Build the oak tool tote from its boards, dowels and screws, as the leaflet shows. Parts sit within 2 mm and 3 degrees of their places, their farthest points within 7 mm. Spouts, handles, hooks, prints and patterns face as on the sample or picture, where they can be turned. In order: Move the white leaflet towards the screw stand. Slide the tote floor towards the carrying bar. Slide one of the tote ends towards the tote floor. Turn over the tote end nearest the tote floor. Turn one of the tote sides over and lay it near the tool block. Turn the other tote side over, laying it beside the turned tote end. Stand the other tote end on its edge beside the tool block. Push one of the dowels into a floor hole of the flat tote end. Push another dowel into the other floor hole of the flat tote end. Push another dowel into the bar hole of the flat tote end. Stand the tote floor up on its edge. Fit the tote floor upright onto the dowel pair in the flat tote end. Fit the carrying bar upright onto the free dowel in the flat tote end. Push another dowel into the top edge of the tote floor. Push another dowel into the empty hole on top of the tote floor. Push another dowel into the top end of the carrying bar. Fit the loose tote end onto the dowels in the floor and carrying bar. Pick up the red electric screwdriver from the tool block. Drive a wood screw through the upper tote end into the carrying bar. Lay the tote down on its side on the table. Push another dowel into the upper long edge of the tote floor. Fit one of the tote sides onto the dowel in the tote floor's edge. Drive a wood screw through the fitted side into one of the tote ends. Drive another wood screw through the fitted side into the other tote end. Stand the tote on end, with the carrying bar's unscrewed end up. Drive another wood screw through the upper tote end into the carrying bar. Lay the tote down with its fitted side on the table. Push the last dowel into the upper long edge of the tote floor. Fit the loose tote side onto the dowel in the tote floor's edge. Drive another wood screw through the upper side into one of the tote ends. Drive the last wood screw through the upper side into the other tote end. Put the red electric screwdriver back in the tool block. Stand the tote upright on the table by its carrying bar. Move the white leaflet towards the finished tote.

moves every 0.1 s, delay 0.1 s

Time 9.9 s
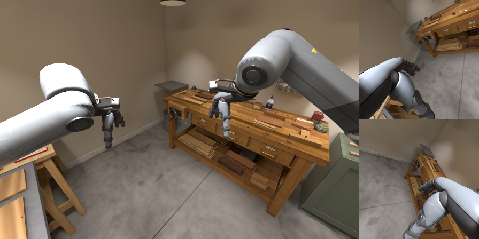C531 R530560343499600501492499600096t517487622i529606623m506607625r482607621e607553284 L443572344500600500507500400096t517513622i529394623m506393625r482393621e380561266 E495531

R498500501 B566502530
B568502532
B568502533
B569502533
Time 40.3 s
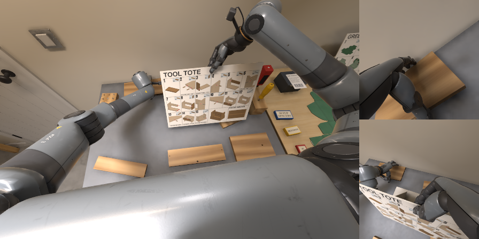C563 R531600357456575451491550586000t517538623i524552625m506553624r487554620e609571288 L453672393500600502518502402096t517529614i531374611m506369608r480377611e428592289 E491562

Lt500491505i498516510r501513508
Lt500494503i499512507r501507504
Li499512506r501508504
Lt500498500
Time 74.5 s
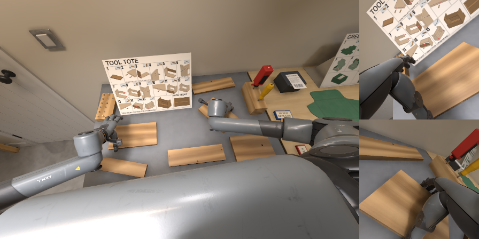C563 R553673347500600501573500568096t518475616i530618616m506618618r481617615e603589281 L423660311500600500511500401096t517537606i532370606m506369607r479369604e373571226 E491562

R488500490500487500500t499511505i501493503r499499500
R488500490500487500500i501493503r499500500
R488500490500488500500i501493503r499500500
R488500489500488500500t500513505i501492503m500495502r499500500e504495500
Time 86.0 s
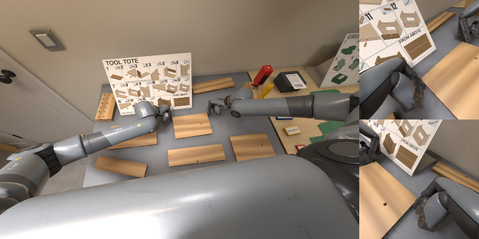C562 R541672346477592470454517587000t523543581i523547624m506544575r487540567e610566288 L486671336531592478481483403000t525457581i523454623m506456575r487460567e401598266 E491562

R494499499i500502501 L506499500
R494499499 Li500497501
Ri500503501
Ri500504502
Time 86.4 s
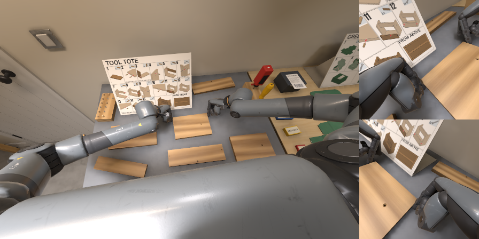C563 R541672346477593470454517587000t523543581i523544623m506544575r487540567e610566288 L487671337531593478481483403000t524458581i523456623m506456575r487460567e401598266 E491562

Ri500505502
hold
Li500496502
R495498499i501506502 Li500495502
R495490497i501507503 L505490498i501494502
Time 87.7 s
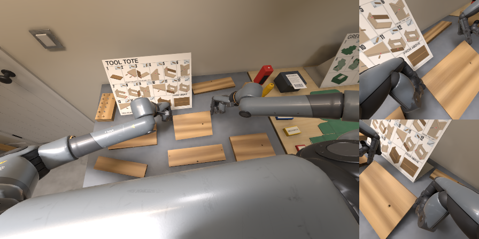C563 R542655339477594473454514588000t523544581i523547624m506544575r487540567e617555279 L487655329530594482482487403000t524457581i523454623m506456575r487460567e395595261 E491562

R495475478520498505500i500505502 L508482473518501502500
R493475481521498505500i501508503 L508485472518501502500
R499489471518499505500i501507503 L508489472518501502500
R504501461515500505500i501509503 L509492471518501501500
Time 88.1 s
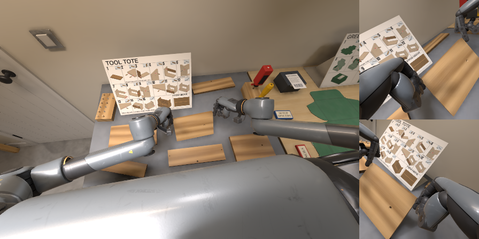C562 R542646333473596501453486587000t523544581i523544623m506544575r487540567e623560258 L488648321526596506482511402000t525457581i523455623m506456575r487460567e392600249 E491562

R504501461516500504500i501509503 L511494469519501502500t499499500
R501498466518500504500 L510497468519501502500
R500498470517500504500 L509500470517501502500
R498500480511500503500i501509503 L507502480511501501500
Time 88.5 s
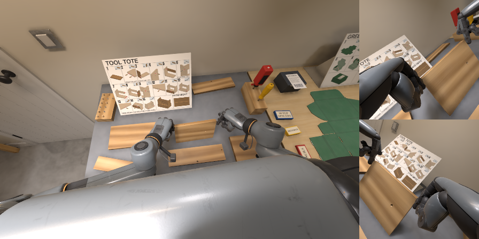C562 R545646319469592524455464581000t523544581i523546623m506544575r487540567e616575222 L490645310522592533481537409000t524456581i523454623m506456575r487460567e394604232 E491562

hold
R496501501501499501500
R496501501
hold
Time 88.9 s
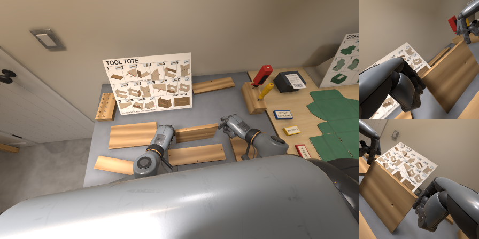C562 R546646315468589533456455578000t523544581i523546623m506544575r487540567e608580208 L491645305521588542481546413000t524456581i523453624m506456575r487460567e395605226 E491562

Ri501509502 Le499501505
R495494501 L503494501
R494483508 L502483508
R492479517 L500479518
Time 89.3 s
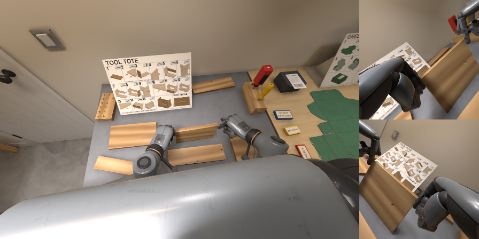C562 R546645315468589533456455578000t523544581i523547624m506544575r487540567e608580209 L490644305521589541481545413000t524456581i523453623m506456575r487460567e394604227 E491562

R490484525i501509502 L498483526
R489490530 L497490531
R489495532 L497494533
R489497532 L496497534
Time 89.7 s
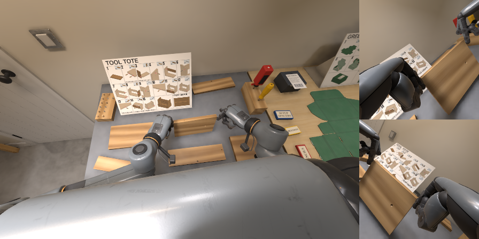C562 R544639324468589533456455578000t523543581i523547624m506544575r487540567e614578219 L488638315521589541480545413000t524456581i523453623m506456575r487460567e393604233 E491562

R489498532 L496498534
R488501531 L496500533
R489506530 L497505531
R490511525 L499511526
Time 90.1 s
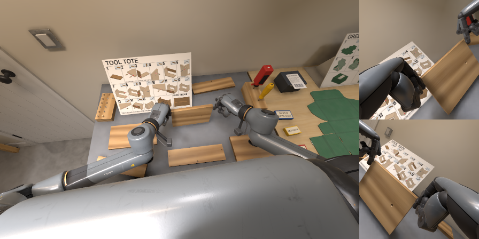C563 R541639338468589533456455578000t523543581i523547624m506544575r487540567e617582235 L486638329521589541480545413000t524456581i523453623m506456575r487460567e394603240 E491562

R492516517 L500516518i501493502
R494514503 L503514504
R496507488i501509503 L505507488i501492502
R498501477 L507501478i501490503
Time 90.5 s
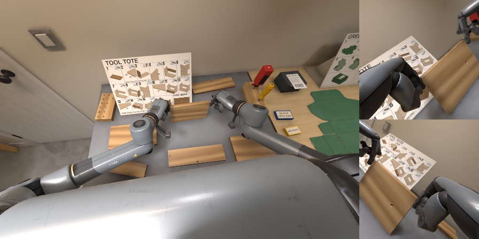C563 R540645345468589533456455578000t523543581i523547624m506544575r487540567e614588241 L484645336521589541480545413000t524456581i523454623m506456575r487460567e397605242 E491562

R499503472 L508502474i500496501
R502505474 L506505475i500498501
R503508476i500501500 L504508475
R502511476i500495499 L505511476i500505499
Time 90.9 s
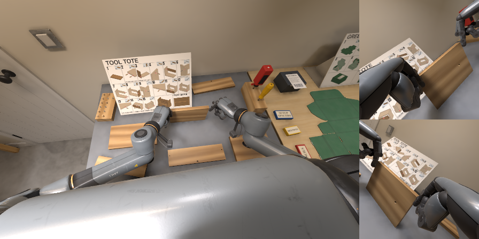C562 R540646336467588533456454577000t523544581i524555626m506544575r487540567e613588232 L486646327522588541480546413000t524456581i524448625m506456575r487460567e397607236 E491562

R500512476i499494498 L506513477
R499514477i500495498 L507515479i500503499
R499517480 L508517481i500502499
R499520482 L507520483
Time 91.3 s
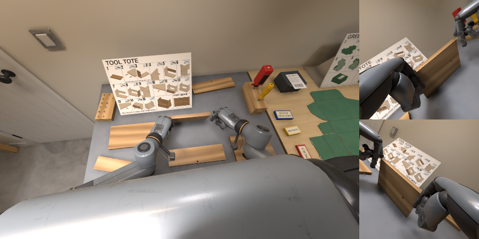C562 R540651326467588533456454577000t523544580i524548624m506544575r487540567e608590220 L489651317522588541480546413000t524456581i524452624m506456575r487460567e399608228 E491562

R498522484 L507521485
R497522486 L506523488
R497523488 L506524489
R497524490 L505525491
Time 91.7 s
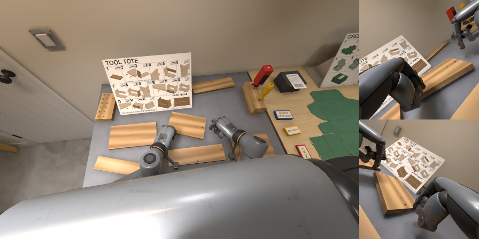C562 R539660319467588533456454577000t523544580i523547623m506544575r487540567e601594213 L492660311522588541480546413000t524456581i523453623m506456575r487460567e403611223 E491562

R497525493 L505525494
R497520496 L504520497
R498510498
hold
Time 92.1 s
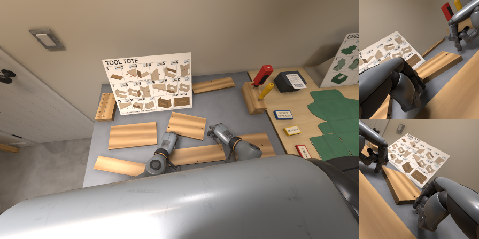C562 R538670316467588533456454577000t523544580i523547623m506544575r487540567e594598210 L494670308522588542480546413000t524456581i523453623m506457575r487460567e407613222 E491562

hold
hold
R506500501 L494500499
R511499502 L489499499
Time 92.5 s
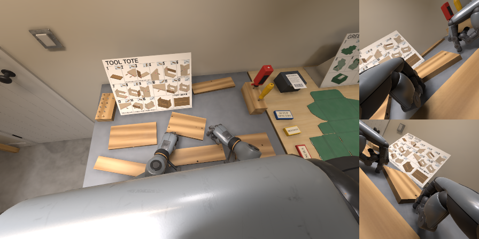C562 R538671316467588533456455577000t523544580i523547623m506544575r487540567e594599210 L494670308522588541480545413000t524456581i523453623m506456575r487460567e407613222 E491562

R511493502 L489494499
R508487501 L492487499e489493499
R505481501 L495481498
R503478501 L497479499
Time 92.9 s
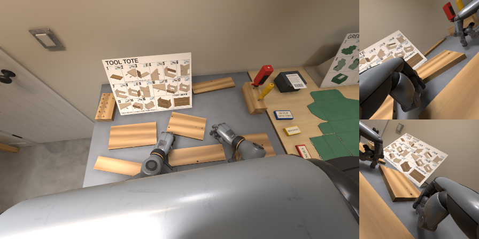C563 R542668316467588533456455577000t523544580i523547623m506544575r487540567e597596210 L490668307522588541480545413000t524456581i523453623m506457575r487460567e403610220 E491562

R502485500 L498485500
hold
hold
R499500501
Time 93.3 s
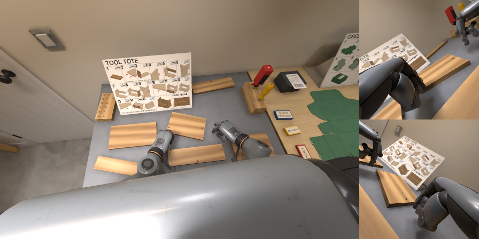C562 R543662316467588533456455577000t523544580i523547623m506544575r487540567e600592210 L489662307522588541480545413000t524456581i523453623m506456575r487460567e401609220 E491562

R501498501 L499499500
R508489502 L492489499
R515479502 L485480497
R518477502 L483477497
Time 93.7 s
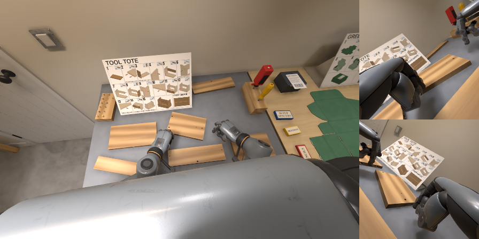C563 R544660317467588533456455577000t523544580i523547623m506544575r487540567e602591210 L488660307522588541480545413000t524456581i523453623m506457575r487460567e399608219 E491562

R515480502 L485480498e483485498
R509488502 L491487499
R503496501
hold
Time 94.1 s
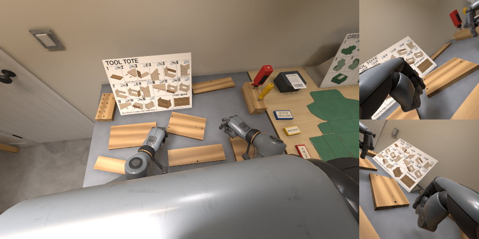C562 R550652317467588533456455577000t523544580i523547623m506544575r487540567e607584211 L482652306522588541480545413000t524456581i523453623m506457575r487460567e393602218 E491562

hold
B500500499
B500500490
B500500474
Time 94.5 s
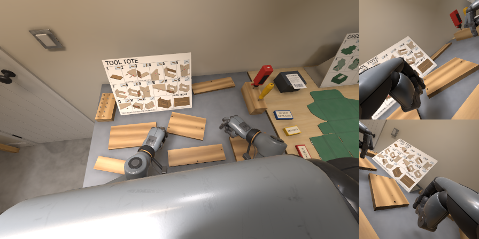C562 R550652317467588533456455577000t523544580i523547623m506544575r487540567e607584210 L482652306522588541480545413000t524456581i523453623m506457575r487460567e393602218 E491562

B500500455
L501500500500501500500 B500500442
R502500499 B500500435
L501500500 B500500434
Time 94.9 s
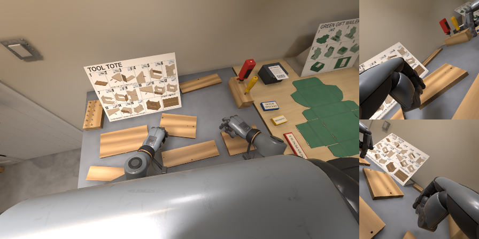C563 R550652317467588533456455577000t523544580i523547623m506544575r487540567e607584213 L482652306522588541480545413000t524456581i523453623m506457575r487460567e393602215 E491562

B500500437
B500500447
B500500462
R499500501 L499500500 B500500481
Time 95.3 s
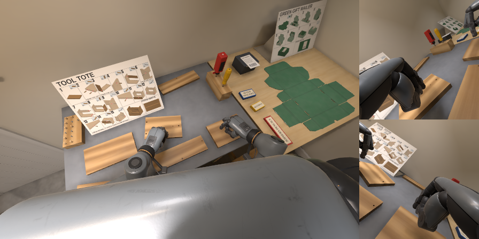C562 R551652317467588533456455577000t523544580i523547623m506544575r487540567e607583212 L482652306522588541480545413000t524456581i523453623m506457575r487460567e393602217 E491562

hold
hold
R499500500 L499500500
hold
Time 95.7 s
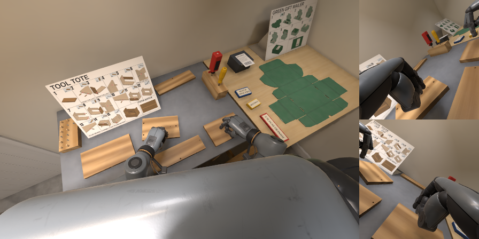C562 R551652317467588533456455577000t523544580i523547623m506544575r487540567e607584210 L482652306522588541480545413000t524456581i523453623m506456575r487460567e393602218 E491562

hold
hold
hold
Lt499500509i501490503m500500505r500501501
Lt497511530i503470505m500496522r500502515
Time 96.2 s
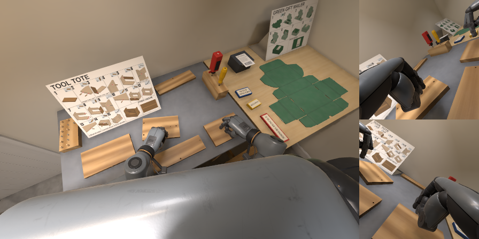C562 R550652317467588533456455577000t523544580i523547623m506544575r487540567e607584210 L482652306522588541480545413000t524456581i524453623m506457575r487460567e393602218 E491562

Lt495536541i504456503m500473542r500488540
Lt495554530i504459499m500450541r497449551
Lt497541512i503470495m500443524r495435535
Lt499524499m500467506r496449511
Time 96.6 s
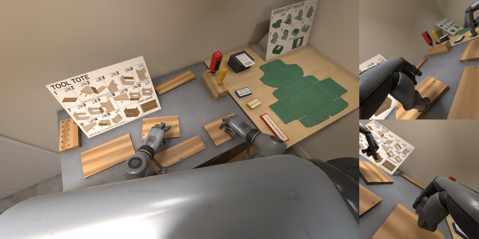C562 R550652317467588533456455577000t523544580i523547623m506544575r487540567e607584210 L482652306522588541480545413068t518497624i528405627m506420623r485431619e393602218 E491562

Lt499510498m500483500r498480499
Lr499492499
Lm500496500
L500500504500503501500t500499500m500499499r500498500
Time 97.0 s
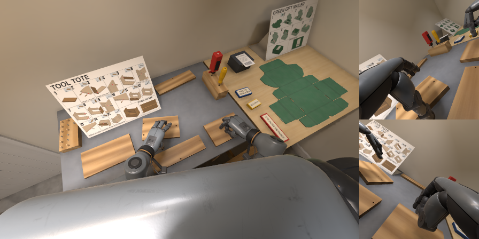C562 R550652317467588533456455577000t523544580i523547623m506544575r487540567e607584210 L482652306522588541480545413096t517513622i529394624m506394625r482394621e393602218 E491562

L501500510500508502500t500499500
L502499517500512503500i500501500
L502499522501516504500
L503499525501518504500
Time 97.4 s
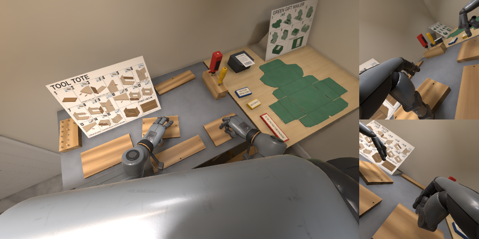C562 R550652318467588533456455577000t523544580i523547623m506544575r487540567e607584210 L483652311524589538467545417096t517512622i529395624m506394624r482394621e390601224 E491562

L503499526500518504500i500499500
L503499525500519505500
L503499524501519505500
L504498522501518504500
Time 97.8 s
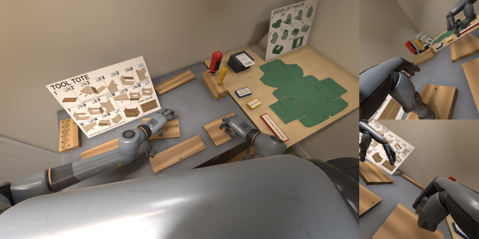C562 R550652317467588533456455577000t523544580i523547623m506544575r487540567e607584210 L484652321528591532442542431096t517512622i529394624m506393624r482394621e386595240 E491562

L504498518500518504500
L504498512500518505500
L505499505501519505500
L506499501501519505500
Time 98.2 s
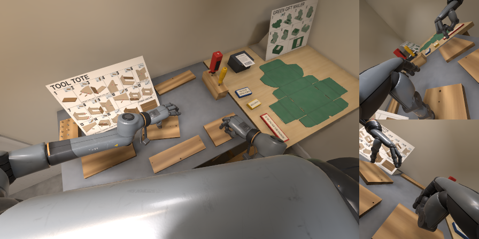C563 R550652317467588533456455577000t523544580i523547623m506544575r487540567e607584210 L486652327529592525422538450096t517512622i529394624m506393624r482394621e385585257 E491562

L506499499500518505500
L507499498500518505500
L507499498500519505500
L507499498500519505500
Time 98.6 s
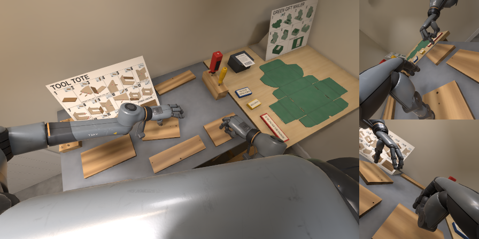C562 R550652317467588533456455577000t523544580i523547623m506544575r487540567e607584210 L489652326528594518409532474096t517512622i529394624m506393624r482394621e386576270 E491562

L507499498500518505500e512487522
L508499497501518505500e513490520
L507499497501519505500
L507499497500519505500
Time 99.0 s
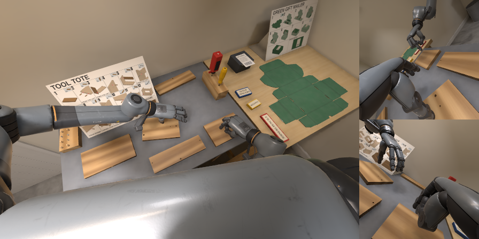C562 R550652317467588533456455577000t523544580i523547623m506544575r487540567e607584210 L492652325525596512403526501096t517512622i529394624m506393624r482394621e391570280 E491562

L508499498500518505500
L508499498500518505500
L507499498500518505500
L507500496500519505500
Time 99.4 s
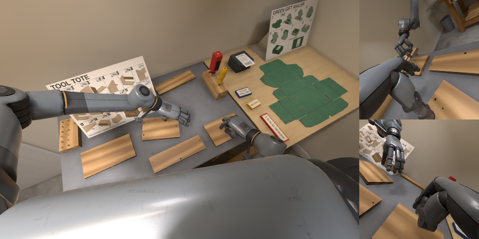C563 R550652317467588533456455577000t523544580i523547623m506544575r487540567e607584210 L495652323521598506406518528096t517512622i529394624m506393624r482394621e399566289 E491562

L508500494501519505500
L509501490501518505500
L509502485500518505500
L509504479500518505500
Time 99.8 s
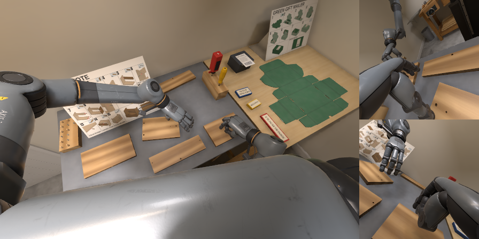C563 R550652317467588533456455577000t523544580i523547623m506544575r487540567e607584210 L498652320515599502416511553096t517512622i529394624m506393624r482394621e408563295 E491562

L510506474501519505500
L511506471501519505500
L511506470500518505500
L510507469500518505500
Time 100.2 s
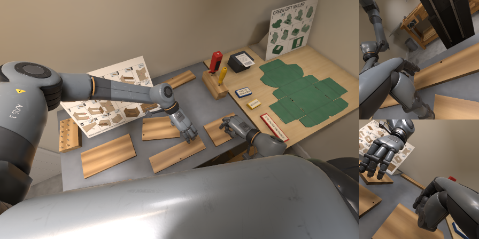C562 R550652317467588533456455577000t523544580i523547623m506544575r487540567e607584210 L502655308508600500433505574096t517512622i529394624m506393624r482394621e417561300 E491562

L510506470501518505500
L509505474501516504500
L508504480500512503500
L505503486500508503500
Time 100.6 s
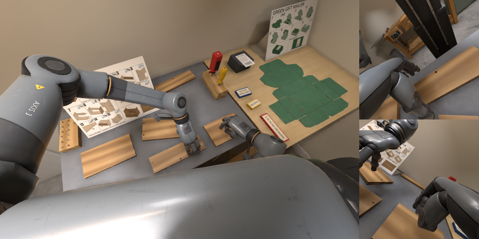C562 R550652317467588533456455577000t523544580i523547623m506544575r487540567e607584210 L505657297502600500453500589096t517512622i529394624m506393624r482394621e426560304 E491562

hold
L500500499500501500500
hold
hold
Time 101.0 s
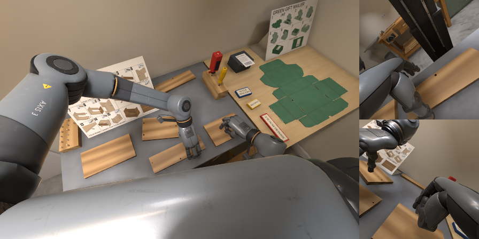C562 R550652317467588533456455577000t523544580i523547623m506544575r487540567e607584210 L506658294500600501458499591096t517512622i529394624m506393624r482394621e430560304 E491562

hold
L500500500
L499504500
L497514499499500500500
L496523498
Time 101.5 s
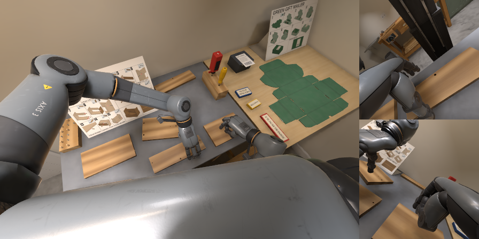C562 R550652317467588533456455577000t523544580i523547623m506544575r487540567e607584210 L506659294500600500458500591096t517512622i529394624m506393624r482394621e430561304 E491562

L497523499499500499500
L498519500
L499517499
L500514499
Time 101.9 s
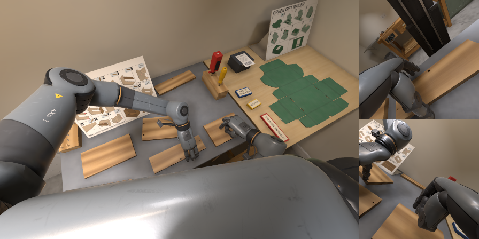C563 R550652317467588533456455577000t523544580i523547623m506544575r487540567e607584210 L505669294501600499458501591096t517512622i529394624m506393624r482394621e431568302 E491562

hold
L500502500
hold
L500500500
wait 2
Lt500489501i500505501m500506500r500504500
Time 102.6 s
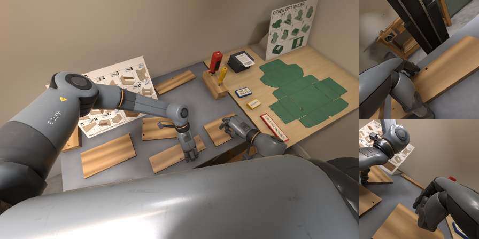C562 R550652317467588533456455577000t523544580i523547623m506544575r487540567e607584210 L505671294501600499458501591096t517512622i529394624m506393624r482394621e432570302 E491562

Lt500483502i499510501m500512501r501510500
Lt500484501i499512500m500513500r501511499
Lt500493500i499511500m500512500r501510499
Lt500496500i500502500m500501500
